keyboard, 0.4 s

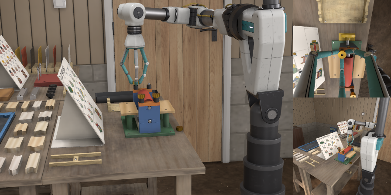R -56 426 2013, 0 100 -1, 92 0 -40, 23, tips 0 -18 199, 15 9 199, -15 9 199. Base. Camera 588, -1 24 97, 100 2 0

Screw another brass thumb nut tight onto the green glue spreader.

> e51 x15
